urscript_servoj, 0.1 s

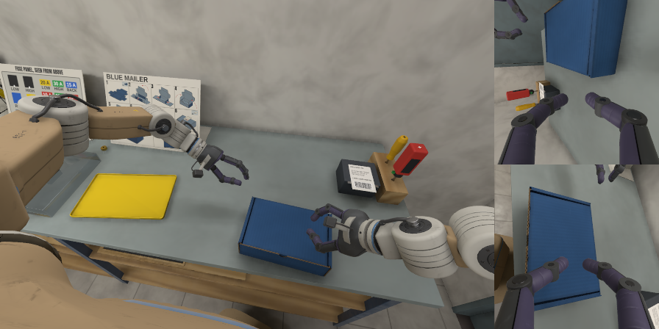R joints 65 28 -84 111 -45 -29 139, 387 -7 1015, 30 60 -74, 91 6 41, 18, tips 0 -19 146, 0 16 145. L joints 70 47 -98 67 -31 43 46, 462 230 987, 11 -81 -57, -18 55 -82, 22, tips 0 20 146, 0 -19 147. Torso joints 640. Base. Head 25 47. Camera 89 35 1509, 62 29 -73, 42 -91 0
servoj([1.1366, 0.4970, -1.4711, 1.9307, -0.7879, -0.4992, 2.4223]) # right
rq_move(219) # right
set_thumb([0.000, -0.019, 0.146]) # right
set_index([0.000, 0.016, 0.145]) # right
servoj([1.2224, 0.8262, -1.7190, 1.1704, -0.5461, 0.7580, 0.8020]) # left
rq_move(211) # left
set_thumb([0.000, 0.020, 0.146]) # left
set_index([0.000, -0.019, 0.147]) # left
set_torso([0.640])
set_base([0.000, 0.000, 0.0000])
set_head([0.4365, 0.8205])

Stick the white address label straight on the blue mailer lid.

servoj([1.1562, 0.5496, -1.4919, 2.0283, -0.7753, -0.7477, 2.3622]) # right
rq_move(203) # right
set_thumb([0.000, -0.021, 0.147]) # right
set_index([0.000, 0.021, 0.146]) # right
servoj([1.1738, 0.9080, -1.5941, 1.2907, -0.6184, 0.6920, 1.0676]) # left
set_base([0.000, 0.000, 0.0001])
set_head([0.4376, 0.8205])
